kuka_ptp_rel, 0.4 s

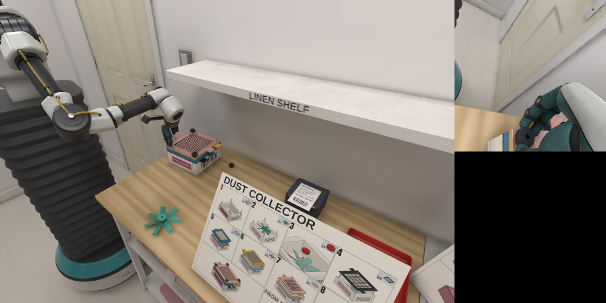R joints 1 47 96 82 -83 -72, 370 -372 115, 1 0 -100, 25 97 0, 17, tips 15 31 124, 23 64 126, 5 63 125, -10 41 58, -22 40 52. Torso joints 451. Base. Camera -13 -1216 647, 55 63 -55, 75 -66 -1

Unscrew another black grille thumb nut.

PTP_REL {A1 0.43, A2 -0.36, A3 -0.28, A4 -0.35, A5 -0.73, A6 -0.39}
GRIP(31.2)
SET_thumb({thumb_x -0.6, thumb_y -11.2, thumb_z 1.3})
SET_index({index_x 0.5, index_y 8.4, index_z 0.8})
SET_middle({middle_x 0.0, middle_y 9.2, middle_z 0.8})
SET_ring({ring_x 0.1, ring_y -0.8, ring_z 4.3})
SET_little({little_x -0.8, little_y -0.2, little_z 2.9})
